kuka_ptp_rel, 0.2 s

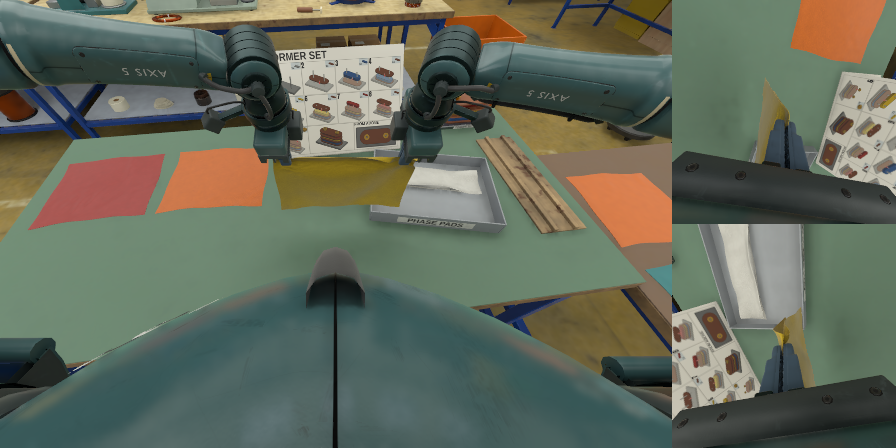R joints 91 39 -92 107 -106 82 -21, 502 -138 1077, 31 0 -95, -95 -1 -31, 2. L joints 104 31 -108 104 -98 71 -15, 501 100 1077, 31 0 -95, 95 0 31, 2. Torso joints 502. Base. Head 0 55. Camera 101 0 1419, 57 0 -82, 0 -100 0

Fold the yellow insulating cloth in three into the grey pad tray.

R: PTP_REL {A1 0.05, A2 -0.06, A3 0.00, A4 0.09, A5 -0.01, A6 0.08, A7 0.13}
R: GRIP(2.9)
L: PTP_REL {A1 0.04, A2 0.14, A3 0.00, A4 0.17, A5 -0.04, A6 -0.02, A7 0.04}
L: GRIP(3.1)
SET_base({forward 11.7, left -34.0, turn_left -1.17})
